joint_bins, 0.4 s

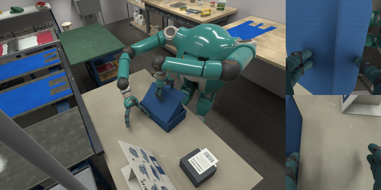R joints 70 56 -61 83 105 -44 43, 594 -111 53, 28 66 -69, 95 -30 10, 126, tips 0 -75 146, 12 74 146, -12 74 146. L joints 109 29 -76 80 113 -96 65, 410 -32 176, -24 5 -97, -95 17 24, 80, tips 0 49 146, 12 -48 146, -12 -48 146. Torso joints 471. Base. Camera 987 329 817, -52 -50 -69, -62 78 -9

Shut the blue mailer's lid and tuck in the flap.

128 128 128 128 128 128 128 255 128 128 128 128 128 128 128 128 128 130 140 124 168 99 153 153 150 128 131 128 128 137 128 128 136 128 128 128 128 128
